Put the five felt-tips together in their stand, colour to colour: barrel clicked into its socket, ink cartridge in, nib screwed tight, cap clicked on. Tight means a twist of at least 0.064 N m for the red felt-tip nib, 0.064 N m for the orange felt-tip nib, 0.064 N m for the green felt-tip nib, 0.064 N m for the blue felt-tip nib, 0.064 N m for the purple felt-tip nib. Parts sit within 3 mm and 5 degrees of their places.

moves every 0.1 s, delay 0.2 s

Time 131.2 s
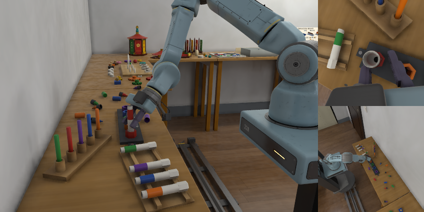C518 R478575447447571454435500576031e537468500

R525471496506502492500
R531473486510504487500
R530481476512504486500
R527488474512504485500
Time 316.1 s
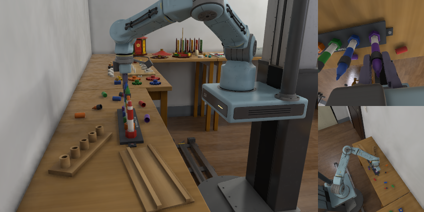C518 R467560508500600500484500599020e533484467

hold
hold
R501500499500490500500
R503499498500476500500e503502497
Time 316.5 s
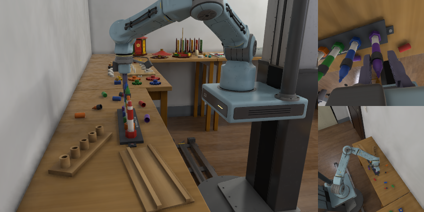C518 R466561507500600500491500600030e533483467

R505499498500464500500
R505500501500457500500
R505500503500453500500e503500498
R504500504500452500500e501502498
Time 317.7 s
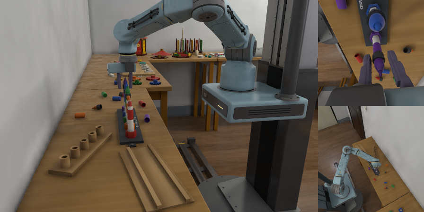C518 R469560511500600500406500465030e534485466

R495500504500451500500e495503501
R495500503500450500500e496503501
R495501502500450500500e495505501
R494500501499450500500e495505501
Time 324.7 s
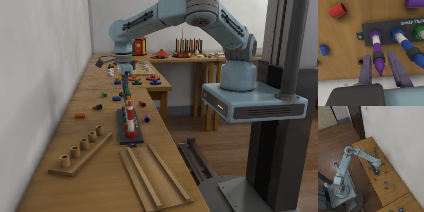C518 R464561513500600500545500411030e529489467

R499500495500458500500e501504497
R501500496500469500470
R502500497500482500500
R501500498500493500500
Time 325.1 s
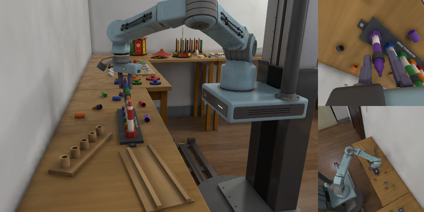C518 R463561511500600500592500460030e529491466

hold
hold
R500500500
hold
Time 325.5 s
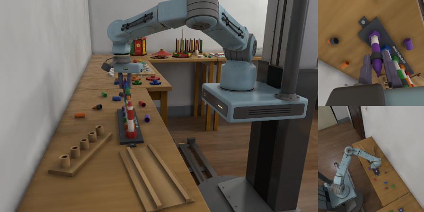C518 R464561511500600500595500470020e529491466

hold
R500501501500513500500
R501501502500527500500
R502501503500539500500e500498501
R503501503500547500500
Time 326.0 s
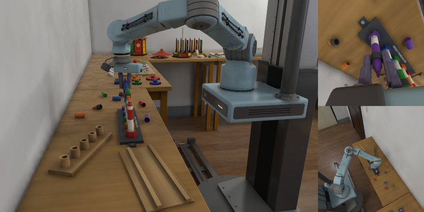C518 R464561511500600500593500463020e529490466

R503501502500550500500
R504501502500551500500e501497501
R504501501500551500500e502498500
R504501500500550500500e502497500
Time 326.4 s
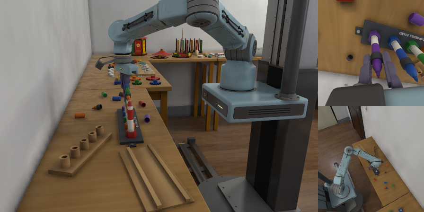C518 R465561512500600500542500409020e530488467

R504501499500550500500e503496500
R504501499500550500500e503496500
R504501498500550500500e503497500
R504501497500550500500e503497499
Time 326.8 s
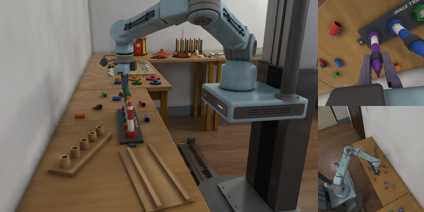C518 R466561513500600500478500402020e531487467

R503501496500549500500e503497499
R502501496500548500500e503498499
R502501495500549500500e503499499
R501501495500548500500e502498500
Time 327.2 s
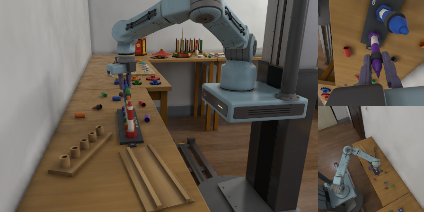C518 R468561512500600500418500443020e532485466

R500501496500548500500e502497500
R499501496500547500500e501498500
R499501496500546500500e501499500
R498501496500542500500e501499500
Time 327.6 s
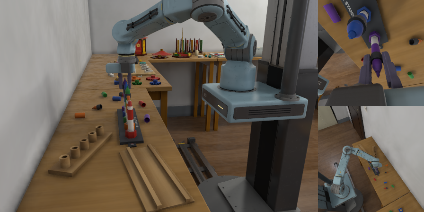C518 R468561510500600500402500522020e533484466

R498501497500537500500e500499500
R498501498500531500500
R498501498500524500500
R499501499500519500500
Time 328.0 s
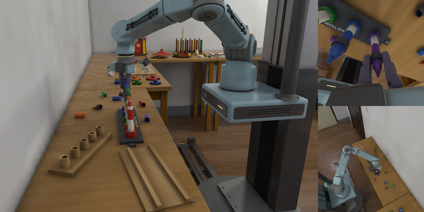C518 R468561508500600500428500569020e533484466

R499501499499513500500
R499501499499508500500
R500501500500504500500
hold
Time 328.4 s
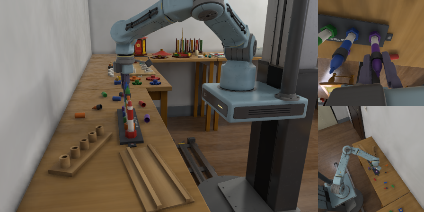C518 R467561508500600500452500588020e533483467

R500501500
hold
hold
R500501500499503500500
R499501499499506500500
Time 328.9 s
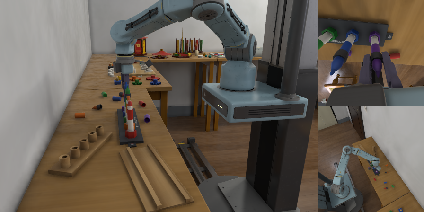C518 R467561508500600501454500589020e533484467

hold
R500501500500501500500
hold
hold
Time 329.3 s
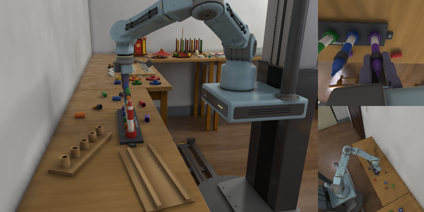C518 R467561508500600500460500592020e533483467

R500501500499497500500
R500501500499495500500e499504499
R500501500500495500500
R500501500500497500513
hold
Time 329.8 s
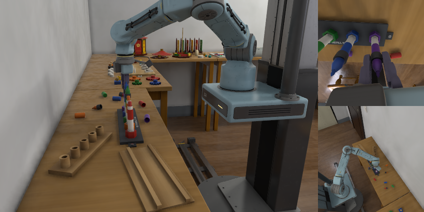C518 R467561508500600500457500590020e533484467

hold
hold
R500498500
R501493499
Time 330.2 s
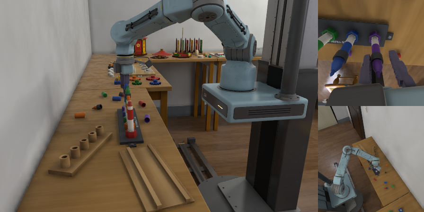C518 R467561508500600500455500589033e533485466

R502486498
R502476499500499500500
R504468502500497499500
R511468511502488497500
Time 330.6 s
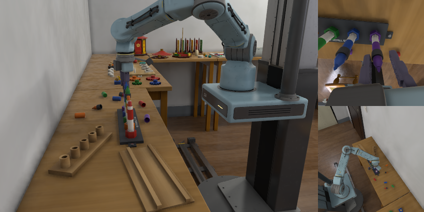C518 R468558507500600500455500589033e534482467

R518475521503478495500
R522483531505470494500e505493502
R523490538507464493500e503498499
R519498540508462494500e500499501
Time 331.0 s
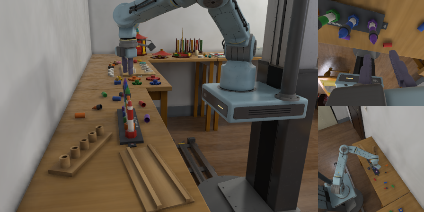C518 R472546512504600503440500580033e538474470

R514503542508463495500
R508506541509466497500
R504508538509467498500
R501509536508469499500
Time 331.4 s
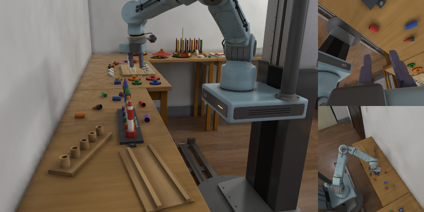C518 R481544529507598517407500537033e538473470

R497509533507471500500
R495511531507472501500
R493511529507473501500e488503506
R491511526507475502500e487501508
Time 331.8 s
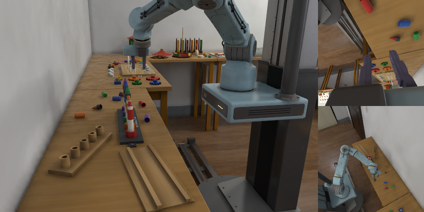C518 R481548547496595531401500486033e533476471

R490511522505477503500e487497512
R490511521505477503500e486496514
R489511520505478503500e483505511
R488511519504478503500e479516507
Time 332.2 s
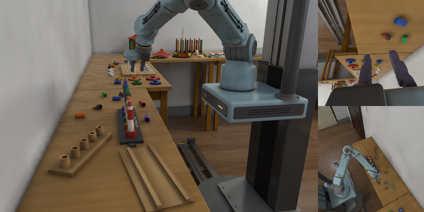C518 R478552556482592535411500455033e529476475

R486512518504478503500e476524506
R485512517504478504500e475521510
R483514516503476505500e473517516
R480518516503473506500e469519523
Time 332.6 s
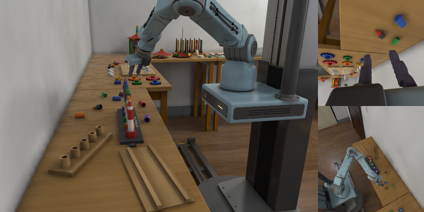C518 R473557565467588533430500429033e520482478

R478521516503471507500e466522528
R477524514502472507500e466524532
R477528512501474507500e467526535
R483527507501481505500
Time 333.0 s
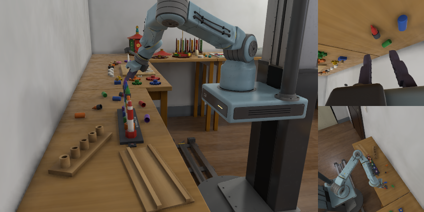C518 R464565572449583521462500408033e507490488

R491519503500491502500
R497510499
R499504500
hold
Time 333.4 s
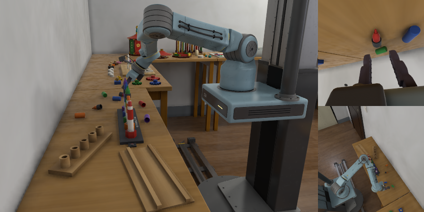C518 R457575576440579507488500401033e497500498

hold
R496509499500501500500
R492518498500503500500
R490520499500503500500
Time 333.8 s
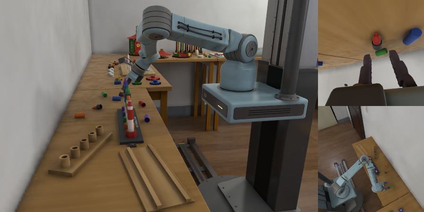C518 R457576576440579507489500401033e496500499

R492517499500503500500
R495511500
R497506499500501500467
hold
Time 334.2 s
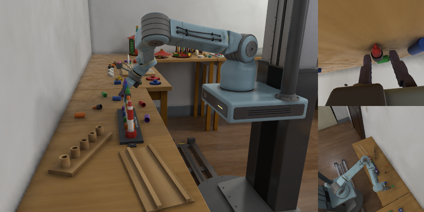C518 R453584576440579510484500401033e495507498

hold
hold
hold
hold
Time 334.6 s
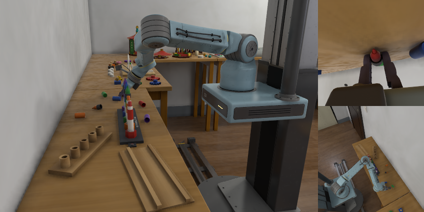C518 R453585576440579510483500401020e495508498

R499500500
R499495500500500499500
R501486498500501499500
R510474492499504497500e513477486
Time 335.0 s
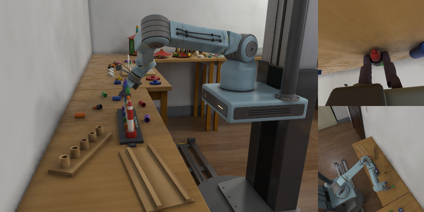C518 R453585576440579510483500401019e495507498

R518467486499509494500e522470478
R522469479497514490500e529465472
R524475474496519487500
R524479472495521486500
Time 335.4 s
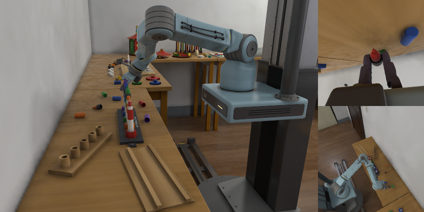C518 R457575572445582513477500403019e501499493

R522481472494520487500
R519483472493520487500
R518485472493520488500
R518486470492521488500
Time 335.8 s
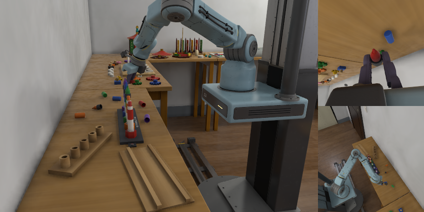C518 R467565560466592518450498414019e514483483

R518486468490521489500
R517486465489522489500
R517486461487523490500
R518486455484527490500
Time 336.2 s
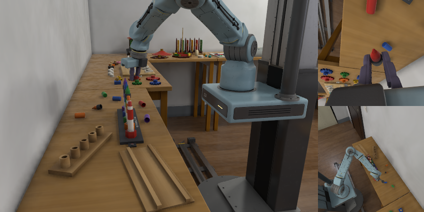C518 R474559547488598512426499433019e524473481

R517484449481530491500e520472510
R516483443478532493500e522470513
R514484440476533496500e525468515
R511484438475534498500e528469515
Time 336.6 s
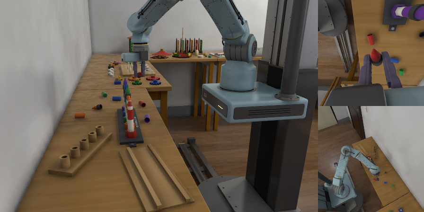C518 R482553527503599490406500467019e533463483

R508485436475534501500e531473513
R504487436476533505500e534478508
R501489440478532507500e533484502
R499492448481528508500e530492495
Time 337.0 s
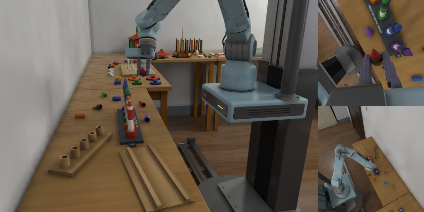C518 R486546501492590456401500517019e545450488

R497494453484526509500e528499487
R495496457486525509500e529507478
R494499461488523510500e532520465
R492500462489522511500e540534452
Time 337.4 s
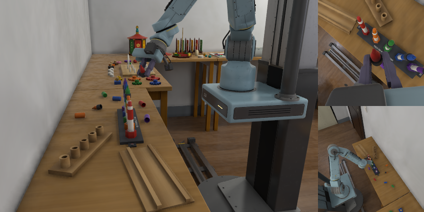C518 R486542477460572442417500556019e559446486

R489502459490522512500e544546446
R486507457491523513500
R486516461493519512500e531555458
R487523470495512508500e517552467
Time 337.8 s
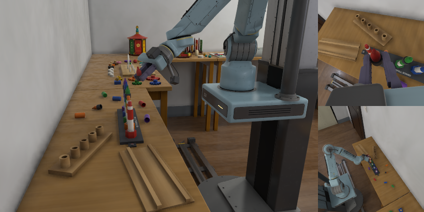C518 R481542457429551452444500583019e579465463

R490524483498507504500e506541477
R496520494
R499511500
hold
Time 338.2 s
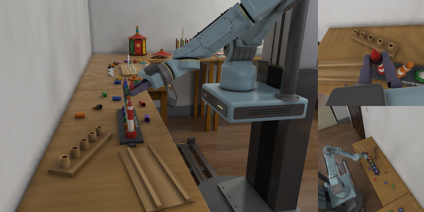C518 R477550446417541461458500591019e583480453

R500501500
hold
hold
R498500501
R496501503501500501500
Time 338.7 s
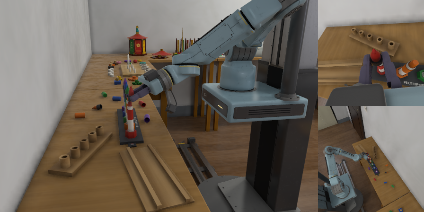C518 R476552446417541462458500591019e583482452

R497503502
R499505501
R500505500
R500506500
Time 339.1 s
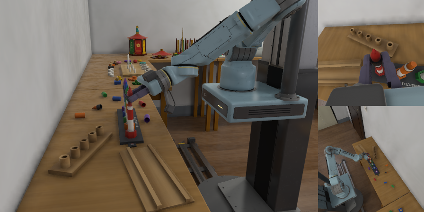C518 R475553447417541462458499591019e582483452

R500506500
R500506500
R500505500
R500505500
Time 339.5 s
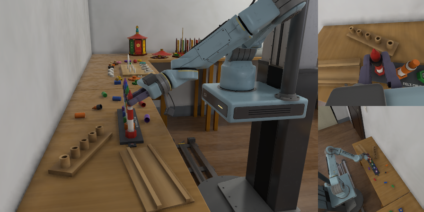C518 R475556447417541462458499591019e581486450

R500506500
R500507501
hold
R501504500
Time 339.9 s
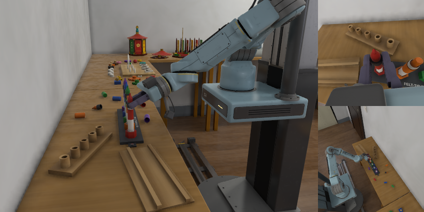C518 R475558447417540462458499591019e581488450

hold
hold
R500503500
R500501500501500498511
hold
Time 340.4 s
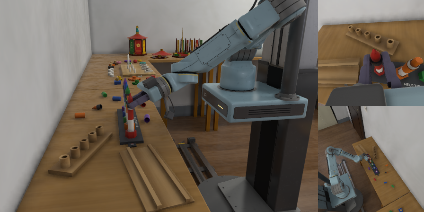C518 R475558447416540462458499591019e581489449

hold
R500500500500500500500
hold
R501500499501499497500
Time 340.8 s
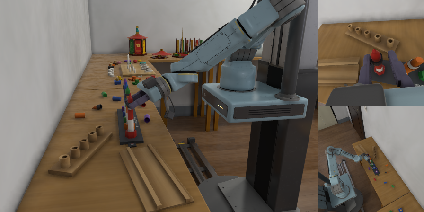C518 R475558447417541462458499591031e581487450

R502500498504498492500
R502500498507493488500e478465519
R503501499509487484500
R503500500510483484500
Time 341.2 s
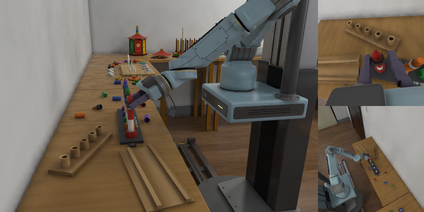C518 R476559446422549462456499590031e579483452

R503498501509481488500
R503499501509479490500
R503500502509478490500
R503499502510477491500e475488520
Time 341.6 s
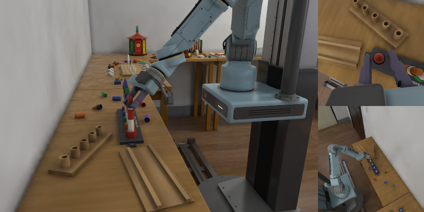C518 R477559446448571452431498572031e560463468

R503500502511476493500e487501504
R503501502512475494500e494511492
R502502504513474494500e494514490
R503501505518467495500e491514492
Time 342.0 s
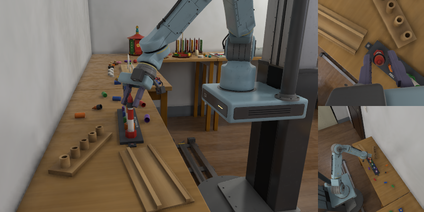C518 R478559447471582450412498548031e553460473

R503501506522460496500e490516492
R501501507524458499500e494518489
R500501507524457503500
R499501506521458507500
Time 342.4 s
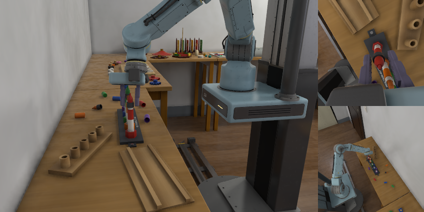C518 R479559450502596473401499488031e549469468

R498501505517457509500
R497500504509456506500
R496500504503453503500
R495500503501452501500
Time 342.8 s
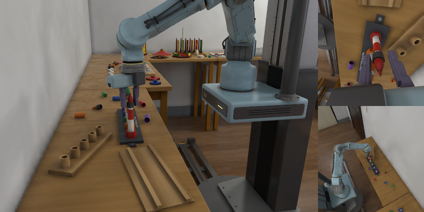C518 R479559452500600499429500429031e552474463

R495500501500451500500
R495500500500450500500
R494500500500452500500
R495500499500456500500
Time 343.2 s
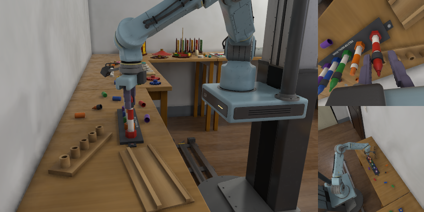C518 R477559453500600500486500401031e550472465

R496500498500463500500
R497500498500473500500
R498500499500484500500
R499500500500493500500
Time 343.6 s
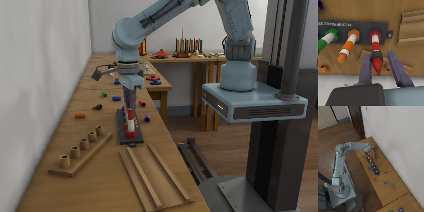C518 R475559452500600500546500411031e546470468

R500500500500498500500
hold
hold
R501500500
R501501500500500499469
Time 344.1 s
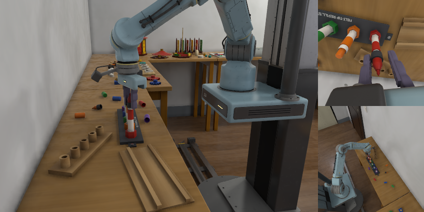C518 R474559452500600500555500416031e545470468

R501501500
hold
hold
hold
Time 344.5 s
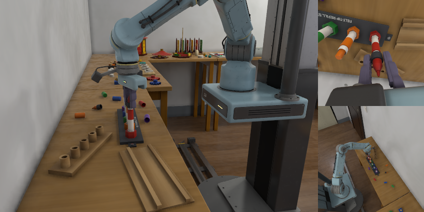C518 R475560452501600500555500416020e545470468

hold
R500500500500502500500
R501500500500512500500
R502500501500524500500
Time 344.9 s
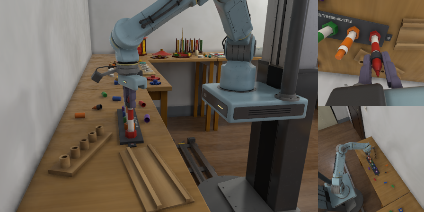C518 R475560452500600500555500416020e545470468

R503500501500537500500
R504500501500546500500
R505500500500551500500
R504501499500551500500
